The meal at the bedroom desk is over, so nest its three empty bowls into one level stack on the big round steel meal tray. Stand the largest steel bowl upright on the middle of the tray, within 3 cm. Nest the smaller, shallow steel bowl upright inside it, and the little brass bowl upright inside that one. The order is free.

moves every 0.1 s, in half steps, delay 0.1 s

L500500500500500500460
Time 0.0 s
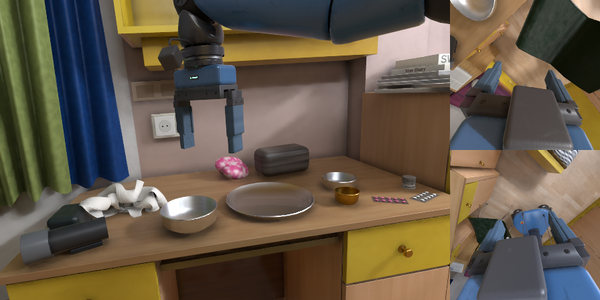C513 R708512357500600500581500441094e693468280 L492524361500600500581500441094e555476314

L499490514503502500460
L494474536506502499460
L490460561507504501500
L486448578510506500460
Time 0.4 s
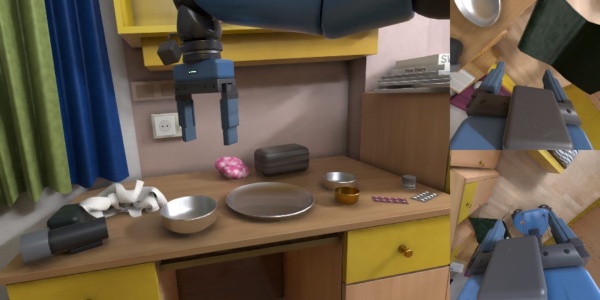C513 R708512357500600500581500441094e693468280 L491520367500600503580502441076e553475316

L485442588510508500463
L484440590512508502500
L484440590513506500500
L485440588513506500500
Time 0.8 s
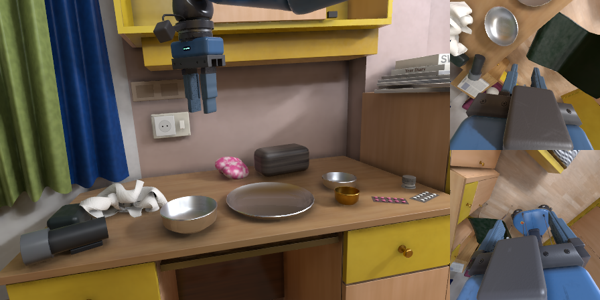C513 R708512357500600500581500441094e693468280 L487507386500599511577507436032e547465326

L486446578512506502500
L490458561509506502500
L494474536
L497488516503500500500
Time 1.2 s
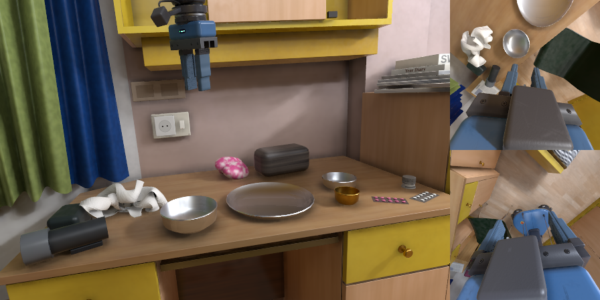C513 R708512357500600500581500441094e693468280 L485497402500598518574512434032e541452336

hold
hold
hold
hold
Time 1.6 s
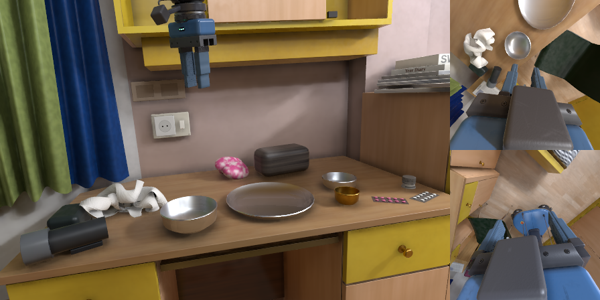C513 R708512357500600500581500441094e693468280 L484496403500598518574512434032e540451337

hold
R501504498 L501504498
R501512498e500514500 L501512498e500514500
R500522500e500526500 L500522500e500526500
R500528500e500532500 L500530500e500532500
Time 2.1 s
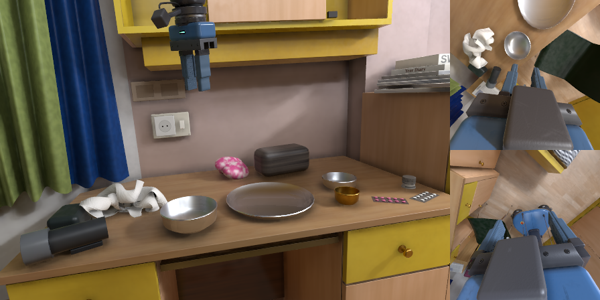C513 R708515357500600500581500441094e693469280 L485499403500598518574512434032e541452337

R500534500e500536500 L500536500e500536500
R500544500e500540500 L500544500e500540500
R500552500e498542499 L500550500e500542500
R500548500e498542499 L500546500e500542500
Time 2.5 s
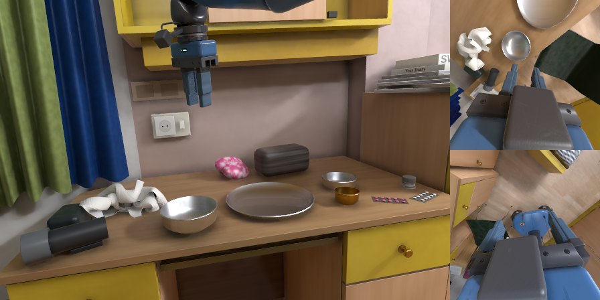C513 R708524357500600500581500441094e693477280 L484508403500598518574512434032e541460337

R500540500e500542500 L500540500e500542500
R500540500e500542500 L500540500e500542500
R500542500e500542500 L500540500e500542500
R498542499e500542500 L500542500e500542500
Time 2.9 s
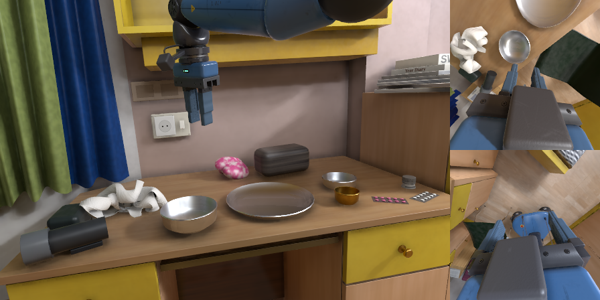C513 R708534357500600500581500441094e693486280 L485518403500598518574512434032e541470337

R500536500e500542500 L500538500e500540500
R501538498e500540500 L498538499e500542500
R501542498e500542500 L498540499e500542500
R500540500e500542500 L501540498e500542500
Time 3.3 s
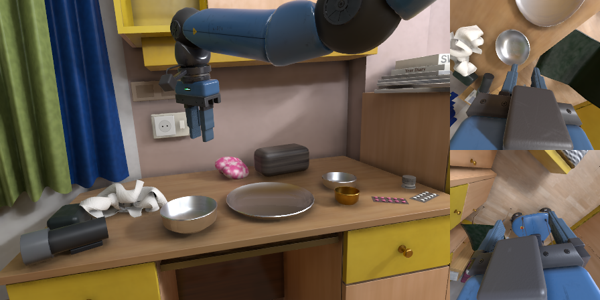C513 R708543357500600500581500441094e693496280 L484527403500598518574512434032e541479337

R500540500e500542500 L501540498e500542500
R500538500e500540500 L500540500e500540500
R500540500e500540500 L500540500e500540500
R500538500e500540500 L500538500e500540500
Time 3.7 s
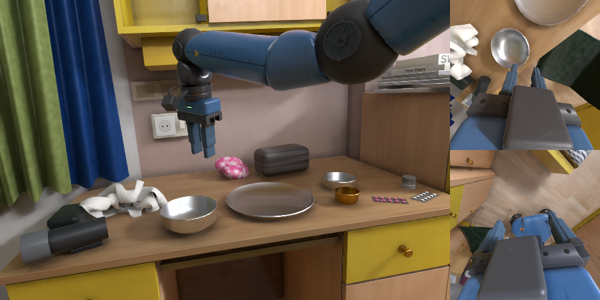C513 R708552357500600500581500441094e693505280 L484536403500598518574512434032e541488337

R500540500e500542500 L500540500e500540500
R500542500e500542500 L500540500e500542500
R500542500e500542500 L500540500e500542500
R500542500e500542500 L500542500e500542500
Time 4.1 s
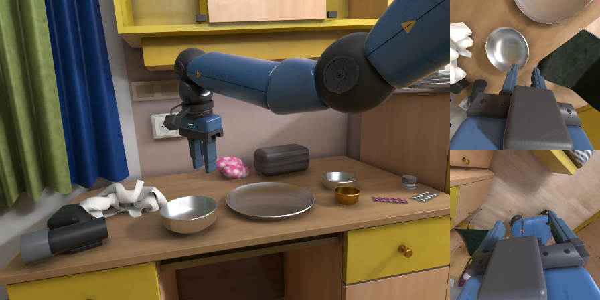C513 R708561357500600500581500441094e693514280 L484545403500598518574512434032e541497337

R500542500e500542500 L500542500e500542500
R500540497e500542500 L501540498e500542500
R500538497e500540500 L501538498e500540500
R500538500e500538500 L500538500e500540500
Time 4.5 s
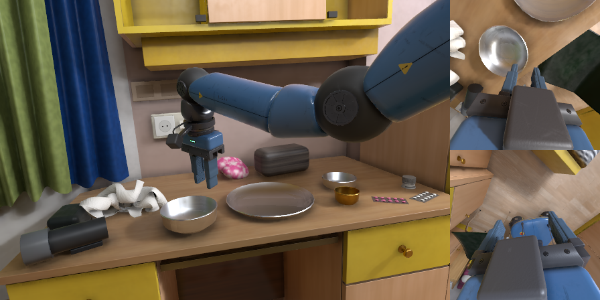C513 R708571357500600500581500441094e693524280 L485555403500598518574512434032e541507337

R500538500e500540500 L500538500e500540500
R500536500e500540500 L500536500e500540500
R500532500e500540500 L498532499e500538500
R500524500e500534503 L498524499e499534502
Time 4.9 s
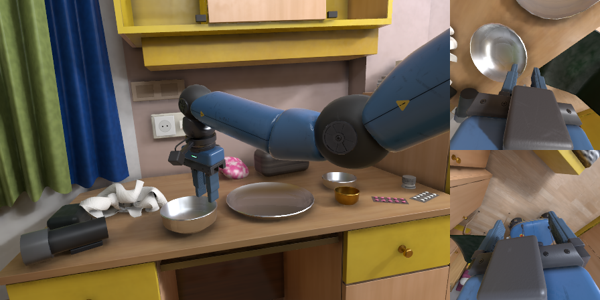C513 R708579357500600500581500441094e693533280 L485563403500598518574512434032e541516337

R500516500e500522500 L500514500e500522500
L501506498
L501502498
hold
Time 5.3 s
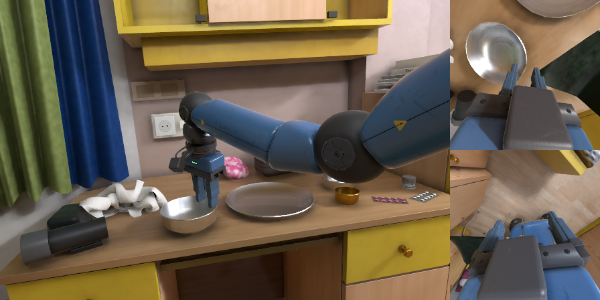C513 R708582357500600500581500441094e693538280 L484566403500598518574512434032e540521337

hold
L498532506
L496560512500502500500
L497562507
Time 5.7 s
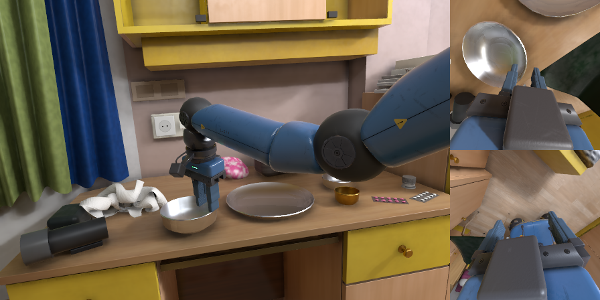C513 R708582357500600500581500441094e693537280 L484571404501598518574512434032e540520337

L499550502
L500530500
hold
hold
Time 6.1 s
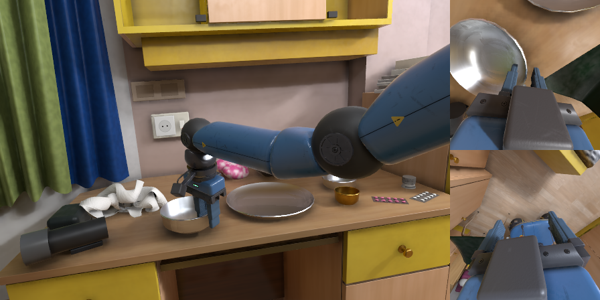C513 R708582357500600500581500441094e693537280 L484580405501598518574512433032e540519338

hold
L501500498500500500469
hold
hold
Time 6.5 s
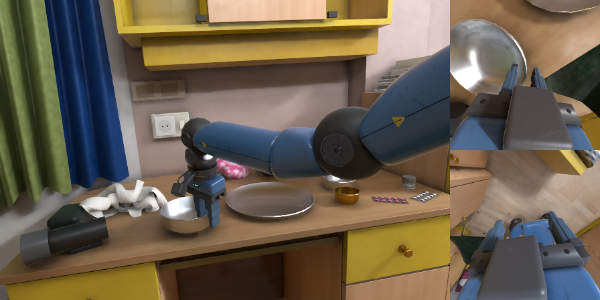C513 R708582357500600500581500441094e693537280 L484580405500598518574512433032e540520337

hold
hold
hold
hold
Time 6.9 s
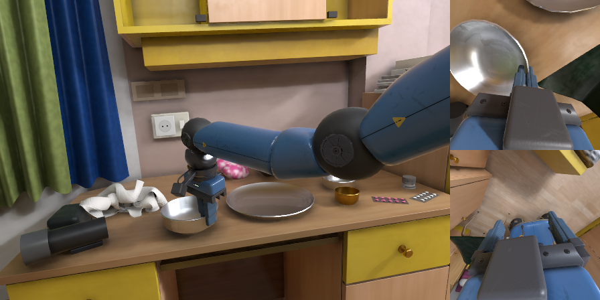C513 R708582357500600500581500441094e693537280 L484579405500598518574512433003e540520337

hold
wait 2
L502474501
L509446505
L535436520
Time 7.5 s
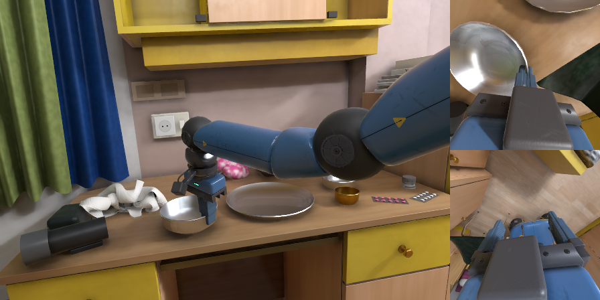C513 R708582357500600500581500441094e693537280 L484578405501598518574512433003e540520337

R501500498 L566446533
L586470543
L592494548
L595506551
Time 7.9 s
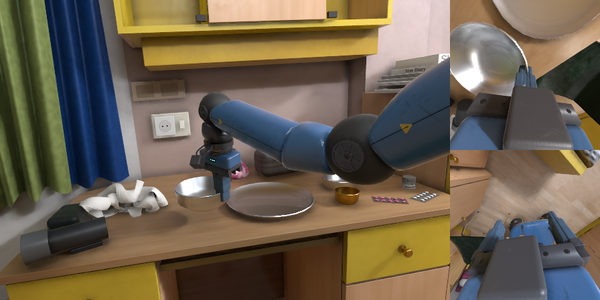C513 R708582357500600500581500441094e693538280 L497567411500598518574512433003e547523340

L595506551
L596504549
L596504549
L596504549
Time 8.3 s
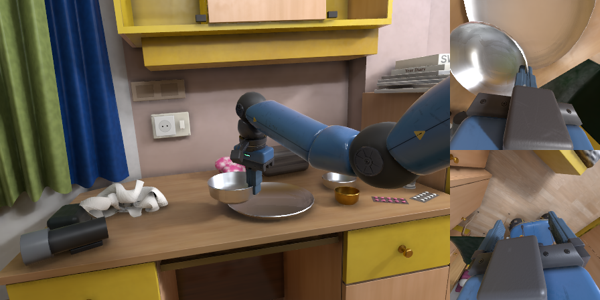C513 R708582357500600500581500441094e693538280 L518568423500598518574512433003e558527345

L592504548
L578504540
L559502529
L532500515
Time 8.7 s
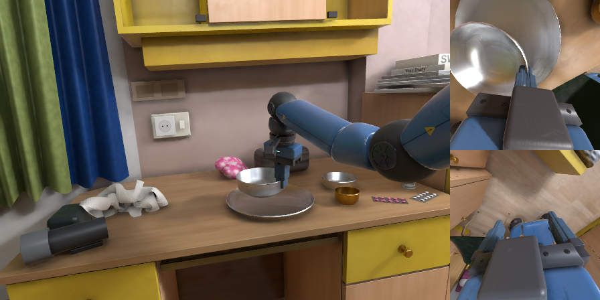C513 R708582357500600500581500441094e693538280 L538569433500598518574512433003e567527350

hold
hold
hold
L502522501
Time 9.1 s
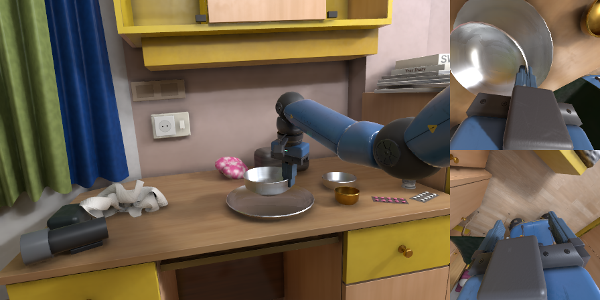C513 R708582357500600500581500441094e693538280 L542570435501598518574512433003e569526351

L502544504
L502542501
L500528500
L500514500
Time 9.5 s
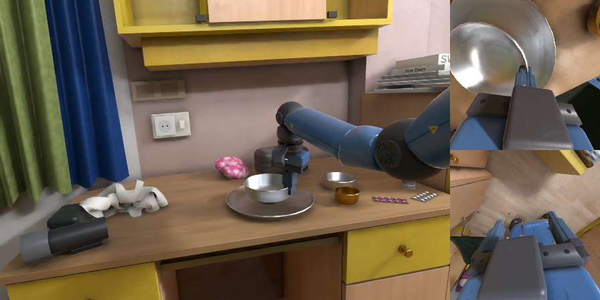C513 R708582357500600500581500441094e693538280 L542577436501598518574512433003e570527350

hold
hold
hold
L501504498500500500530
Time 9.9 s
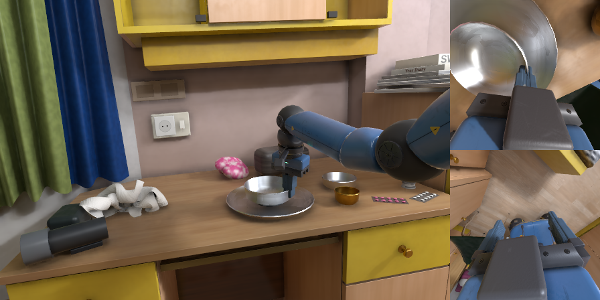C513 R708582357500600500581500441094e693537280 L542578436500598518574512433003e570527350

hold
hold
hold
L498502499
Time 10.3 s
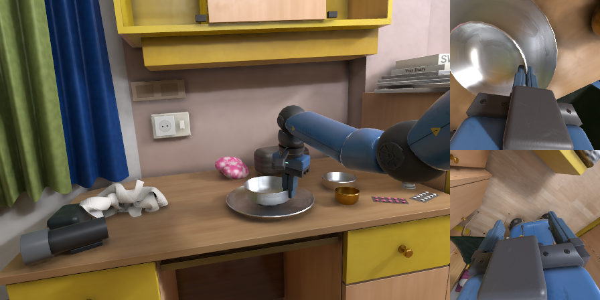C513 R708582357500600500581500441094e693538280 L543578435500598519573513433014e570527350

hold
L500498500
hold
L500482500
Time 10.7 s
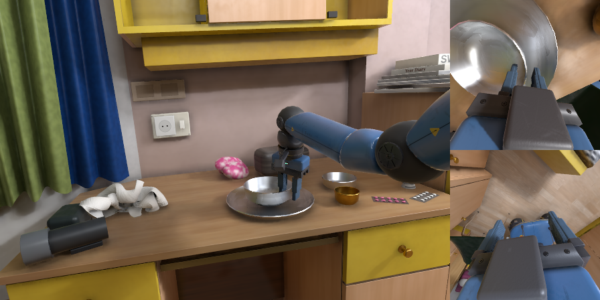C513 R708582357500600500581500441094e693538280 L542579435500598518574513433033e570527350

L500456500
L515438507503502497500
L542438515502504494500
L570458525504504495500
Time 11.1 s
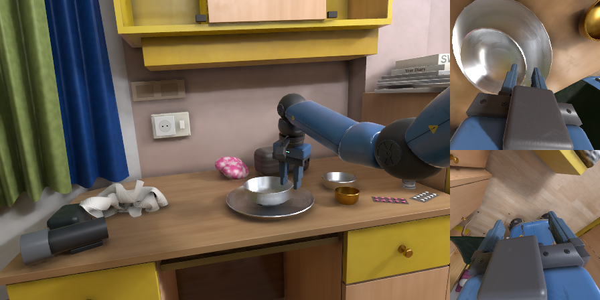C513 R708582357500600500581500441094e693538280 L545569437502598520573512433033e570526351

L590486534504506495500
L604504537504506495500
L604508540504504495500
L604510540504504495500
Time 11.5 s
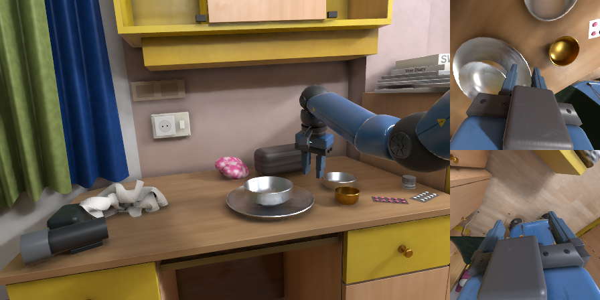C513 R708582357500600500581500441094e693538280 L565566444506597522571512430033e577525354

L605508538505506494500
L604508537505506494500
L602508539505506497500
L593508534505504497500
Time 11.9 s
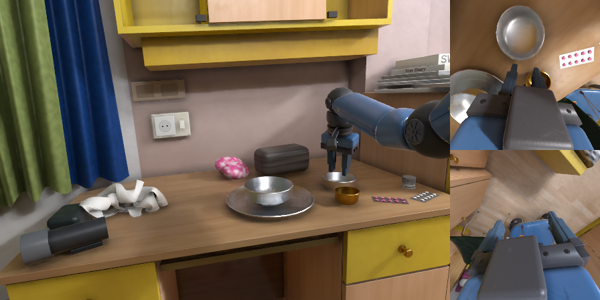C513 R708582357500600500581500441094e693538280 L589568453511596525568511428033e587521359

L576506527504502495500
L547502518503502497500
L521500506
hold
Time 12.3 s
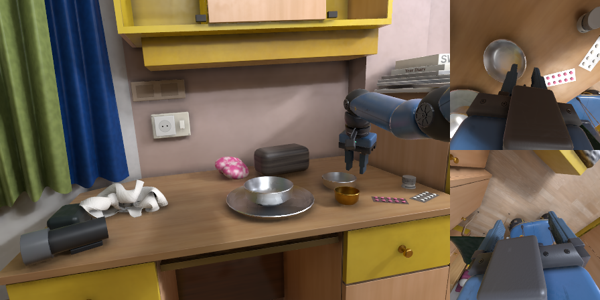C513 R708582357500600500581500441094e693538280 L603570458513596527567511427033e595515363

hold
hold
L495524506
L490548510500502500500
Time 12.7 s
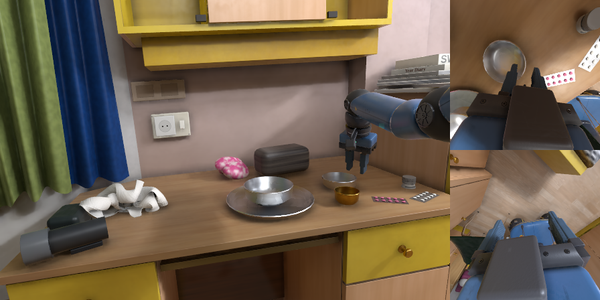C513 R708582357500600500581500441094e693538280 L603570459513595527567511427033e595515363

L492550507
L497540503
L500524500
hold
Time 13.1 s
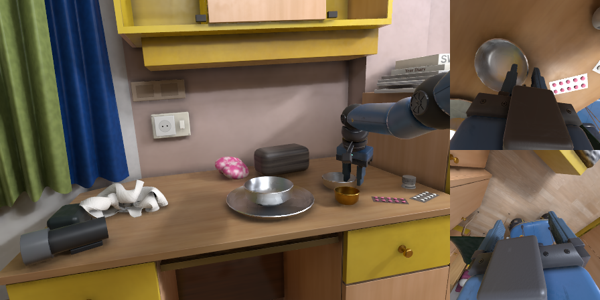C513 R708582357500600500581500441094e693538280 L602581460513596526566511426033e594510365

hold
hold
L498500499500500500468
hold
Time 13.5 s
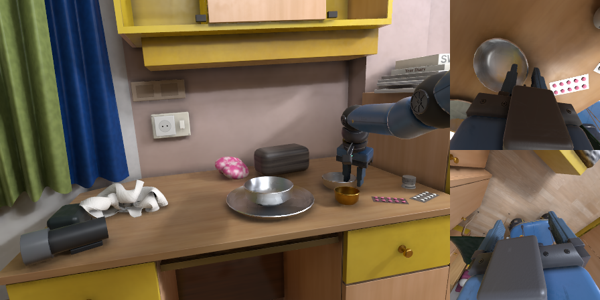C513 R708582357500600500581500441094e693538280 L602581460513595527566511426033e594510366

hold
hold
hold
hold
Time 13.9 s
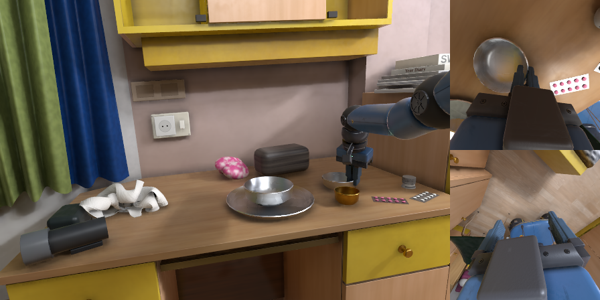C513 R708582357500600500581500441094e693538280 L602581460513595527566511426006e594510365

hold
hold
L500474500500498500500
L498446499500496500500
L484422495500494500500
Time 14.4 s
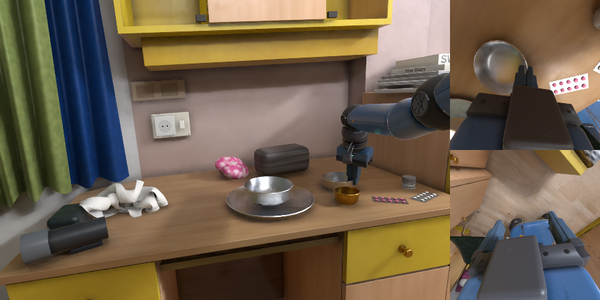C513 R708582357500600500581500441094e693538280 L602579460513595527567511426005e594511365

L466416488500492500500
L441432481500492500500
L418458475498490499500
L404482472498492499500
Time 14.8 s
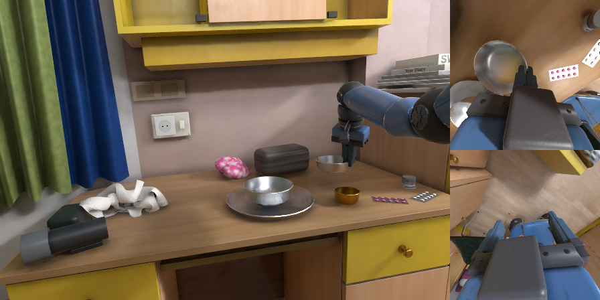C513 R708582357500600500581500441094e693538280 L594563457511595528571512430005e591517362

L401498469500492500500
L401504469500492500500
L403504468500494500500
L403502468502494501500
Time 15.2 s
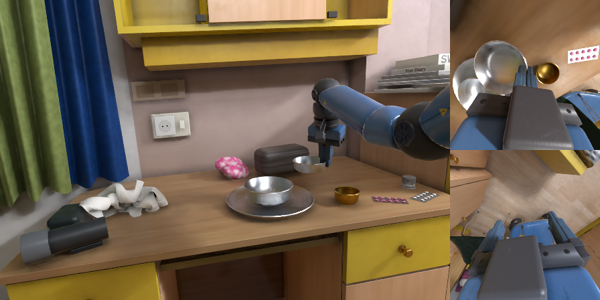C513 R708582357500600500581500441094e693538280 L573561451510595528575511435005e581522357

L403504468499492502500
L403504471499492502500
L406502470500494500500
L422502476500494500500
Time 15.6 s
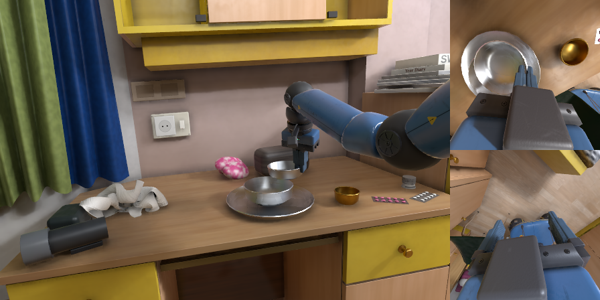C513 R708582357500600500581500441094e693538280 L551562444508596528579511439005e571524353

L443500482
L472500490
L493500497
hold
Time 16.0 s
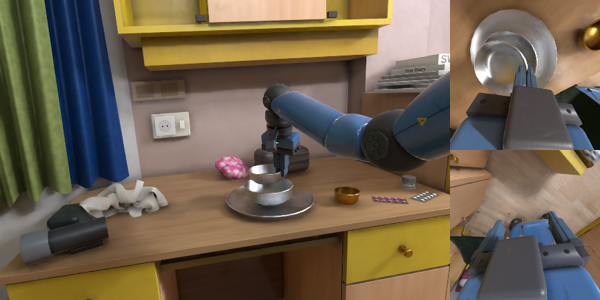C513 R708582357500600500581500441094e693538280 L538563440508596528580511441005e565523351

L500498500
hold
hold
hold
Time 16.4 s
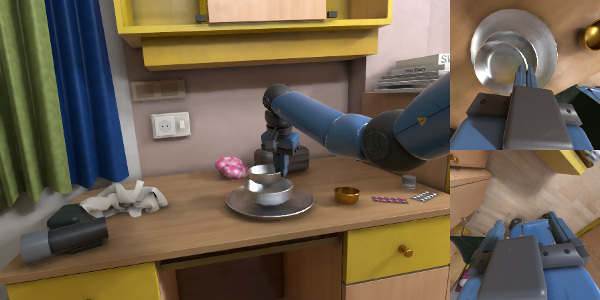C513 R708582357500600500581500441094e693538280 L538563440508596528580511441005e565523351

L500498500
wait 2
L502524504
L504552511
L502562510
L500558503
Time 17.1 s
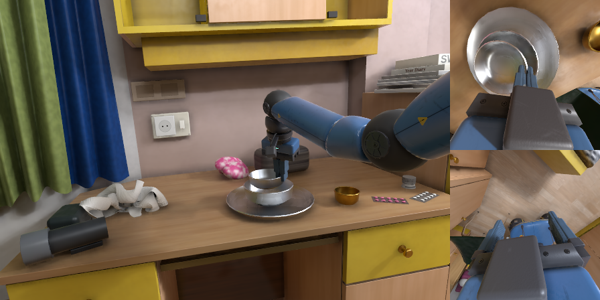C513 R708582357500600500581500441094e693538280 L538568441508596528580511441005e565523352

L500544497
L498528499502498501500
L498512499
hold
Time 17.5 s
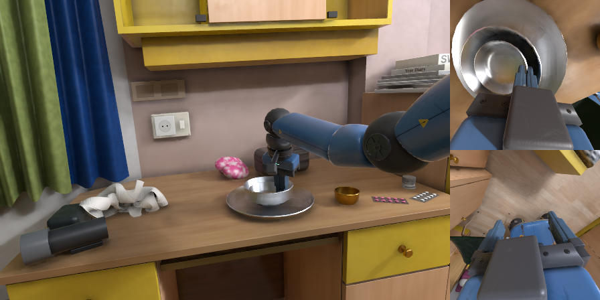C513 R708582357500600500581500441094e693538280 L538579441507596529580511442005e565524351

L501500498
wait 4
L500502500
hold
hold
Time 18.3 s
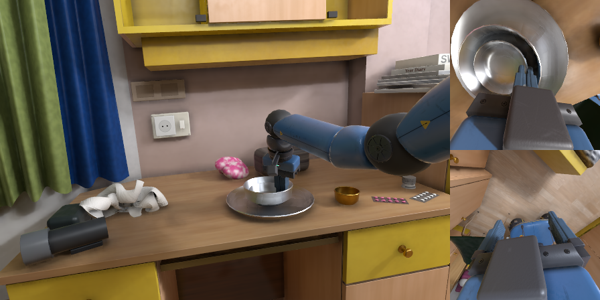C513 R708582357500600500581500441094e693538280 L538579441507595529580512442005e566524351

L500500500498500499510
hold
hold
hold
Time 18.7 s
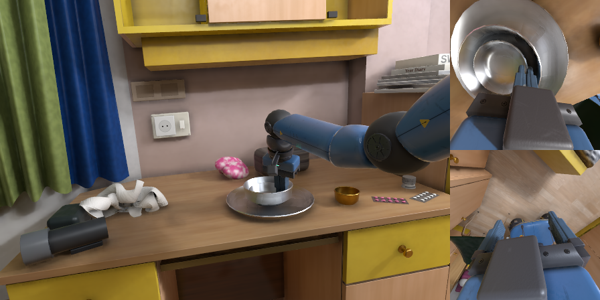C513 R708582357500600500581500441094e693538280 L538579441507596529581511442005e566524351

hold
hold
L500494500
L501474498
L504450498
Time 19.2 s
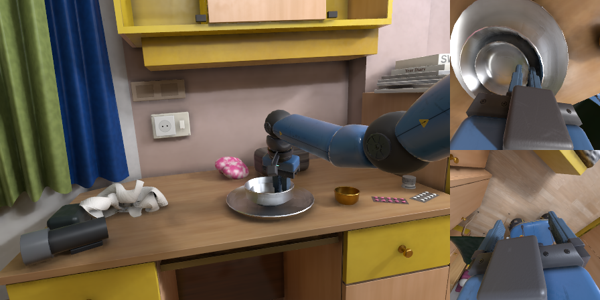C513 R708582357500600500581500441094e693538280 L538579441507596528581511442015e565524351

L520436498
L541434494497500500500
L567460490
L590490487497500500500
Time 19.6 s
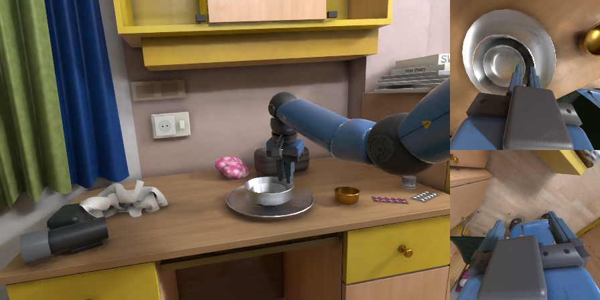C513 R708582357500600500581500441094e693538280 L543566441507596528581511442015e568525351

L599504485494500501500
L599506485
L598506486497500500500
L599506485496500499500
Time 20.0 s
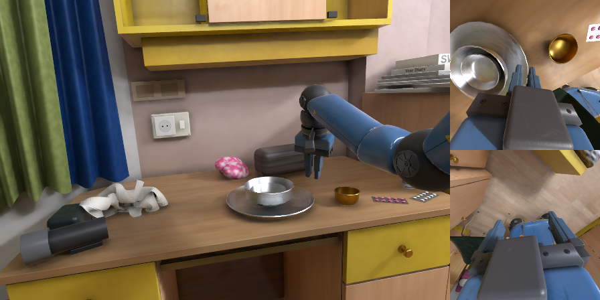C513 R708582357500600500581500441094e693538280 L564565438506597525581510442015e578532348

L599504485
L595504487497500500500
L578504489497500500500
L556502491497500500500
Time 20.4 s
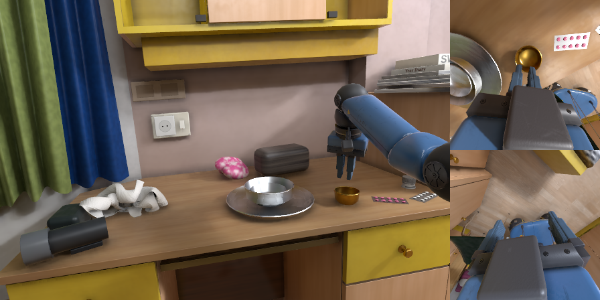C513 R708582357500600500581500441094e693538280 L586567434506597523581509442015e589536346

L529500495
hold
hold
hold
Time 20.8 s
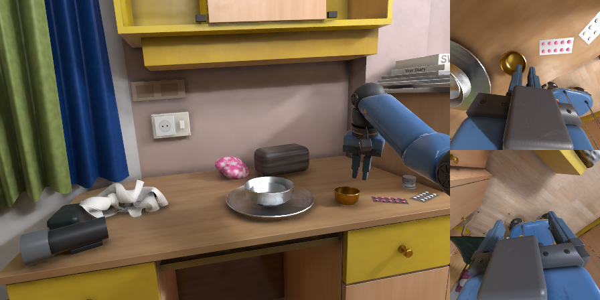C513 R708582357500600500581500441094e693538280 L593567433506597522581508442015e592537345

hold
L498518499500500500517
L496538499
L496550499498500499500
